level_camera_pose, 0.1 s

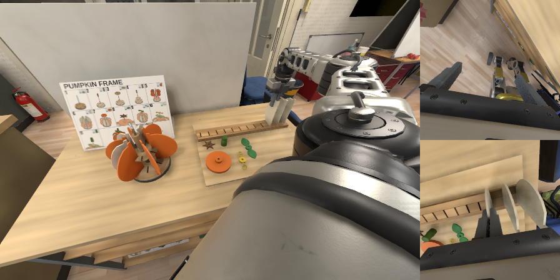R 315 367 622, 0 100 0, 98 0 22, 3. L -345 206 -105, 0 100 0, 67 0 74, 110. Base. Head -48 45. Camera 508, 0 71 71, 100 0 0
R579592405500600500598500522003 L414552224500600500567500574110 B500500500 E500500

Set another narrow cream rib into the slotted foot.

R579588405500600500598500522000 L414551224
